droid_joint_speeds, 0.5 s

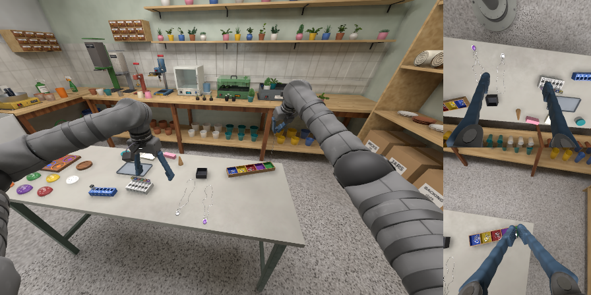R joints 86 4 -45 35 72 -98 -150, 834 -129 274, 49 7 -87, 33 -94 11, 3. L joints 89 66 -78 110 137 -125 87, 475 360 210, 0 0 -100, 0 100 0, 124. Camera 107 17 625, 81 16 -56, 19 -98 0

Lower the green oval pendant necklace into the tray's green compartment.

[0.02, -0.01, 0.00, -0.07, 0.00, 0.04, -0.06, 1.00, 0.00, 0.00, 0.00, 0.00, 0.00, 0.00, 0.00, 0.00]
